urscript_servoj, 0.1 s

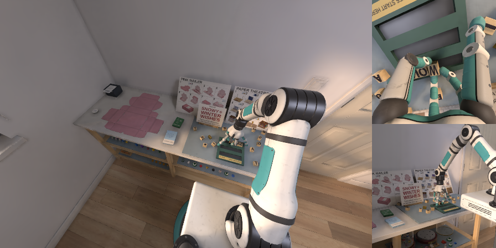R joints -4 40 104 1 42 -15, 556 34 41, -11 0 -99, 95 31 -11, 27, tips 0 -22 146, 99 -33 140, 12 16 145, -13 19 146, -100 -32 139. Torso joints 688. Base. Camera 15 210 828, 59 19 -78, 30 -95 0
servoj([-0.0615, 0.7034, 1.8188, 0.0146, 0.7322, -0.2607])
rq_move(211)
set_thumb([0.000, -0.022, 0.146])
set_index([0.099, -0.033, 0.140])
set_middle([0.012, 0.016, 0.145])
set_ring([-0.013, 0.019, 0.146])
set_little([-0.100, -0.032, 0.139])
set_torso([0.688])
set_base([0.000, 0.000, 0.0000])

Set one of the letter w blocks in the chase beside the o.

servoj([-0.0569, 0.7511, 1.7332, 0.0178, 0.8573, -0.2666])
rq_move(236)
set_thumb([0.000, -0.019, 0.145])
set_index([0.105, -0.034, 0.136])
set_middle([0.010, 0.015, 0.145])
set_ring([-0.011, 0.016, 0.145])
set_little([-0.099, -0.032, 0.140])
